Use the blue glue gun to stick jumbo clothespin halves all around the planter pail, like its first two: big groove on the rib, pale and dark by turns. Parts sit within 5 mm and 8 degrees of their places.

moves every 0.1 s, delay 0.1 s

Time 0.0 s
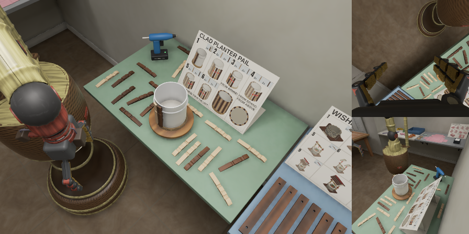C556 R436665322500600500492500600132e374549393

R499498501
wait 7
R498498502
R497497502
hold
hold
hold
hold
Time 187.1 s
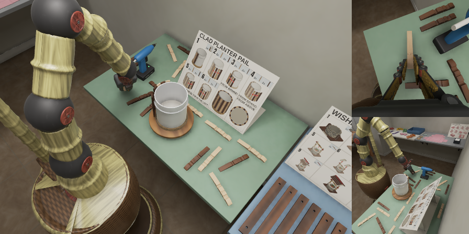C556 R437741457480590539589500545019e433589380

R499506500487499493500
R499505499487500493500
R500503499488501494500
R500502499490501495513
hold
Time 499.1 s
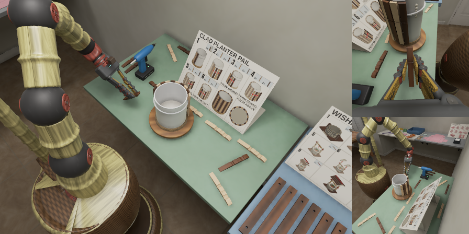C556 R449725436563569465451500413018e412597392

R519482466490478470500
R518482466492478469500
R519482467494479470500
R520483472497481474500
R521487478499485479500
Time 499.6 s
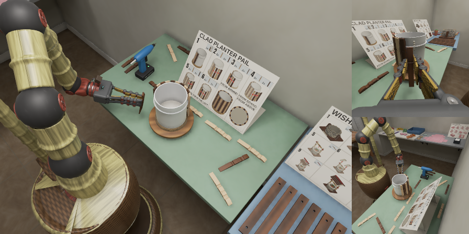C556 R461715417598517492492500400018e401603394

R519492486500491487500
R514496493500496494500
R507498497500498498500
hold
hold
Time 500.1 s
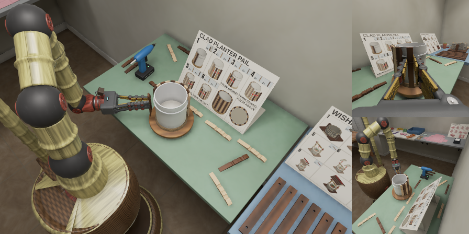C556 R468713413600500504504500400018e401609398

R500498498
hold
R503500498
R504501497
R505501497
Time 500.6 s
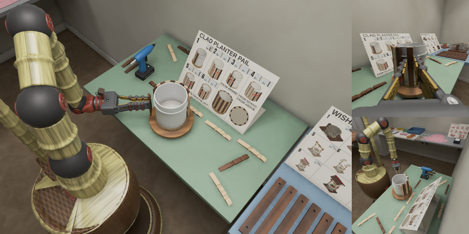C556 R468713412600500504504500400018e402609398

R505500497
R505499498
R504499499
R503499499
hold
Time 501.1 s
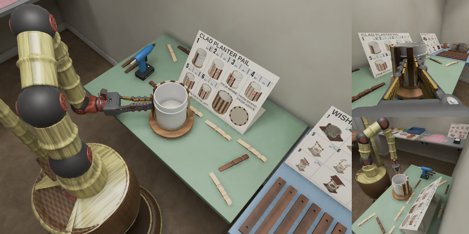C556 R471714412600500504504500400018e403610399

hold
R500498498
R501498498
hold
R501499499
R501499499
R501498499
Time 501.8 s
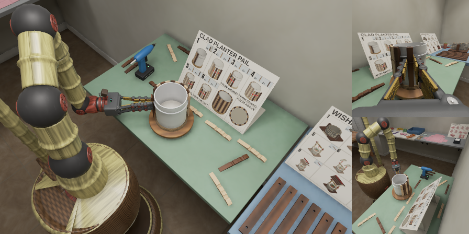C556 R471714412600500504504500400018e404610399

hold
hold
hold
hold
R500499498
hold
hold
hold
hold
R501498499
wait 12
R501499499500500499510
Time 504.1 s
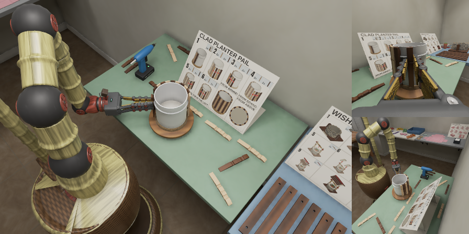C556 R472714412600500504504500400018e404610399

R501499499500500499509
hold
hold
hold
hold
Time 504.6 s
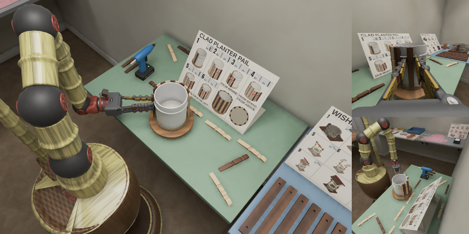C556 R472714412600499504504500400028e404610400

R498498498
R496498498
R489498498
R481499498
R476499498
R478499498
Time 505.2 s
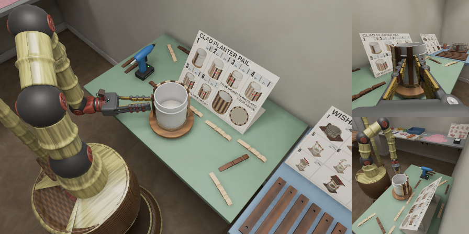C556 R467714412600500504504500400028e400610399

R485498498
R493498498
hold
hold
R500489499500501500512
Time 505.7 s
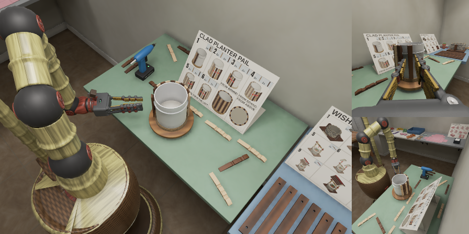C556 R460714411600499504504500400028e395610397

R500477499
R500459499
R501446498501501501500
R505445498501507503500
R510453498501515505500
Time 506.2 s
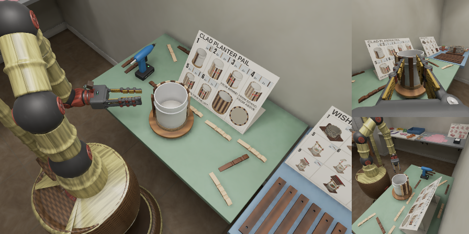C556 R461699412600501503503500400040e400597384

R518470500502529510500
R525485501504540514500
R529496501507547517500
R530500500510550517500
R530500499514550514500
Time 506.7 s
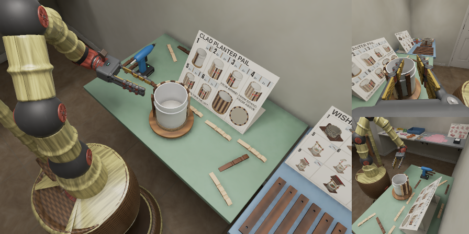C556 R470686412585522452450501413040e415589379

R530500499516550511500
R529500500518550508500
R529500501520549505500
R529500502521549501500
R528499503520549498500
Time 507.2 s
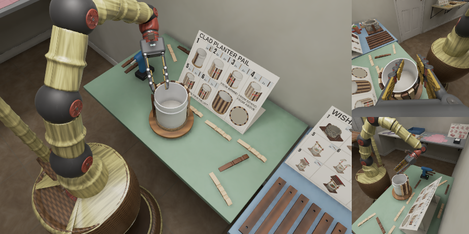C556 R486687413510556417401500488040e441594388

R528500503519549494500
R529500504518550490500
R530500504516550487500
R531499505514550484500
R531500505511550482500
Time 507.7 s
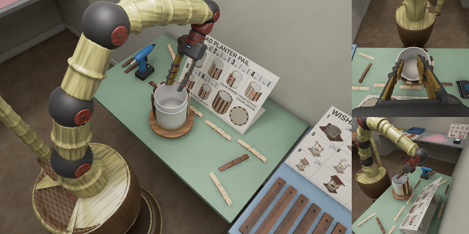C556 R501687416461579453424500565040e459594376

R531500505508550480500
R531501505504550479500
R531500505500550478500
R531501505496549478500
R529504504494547480500
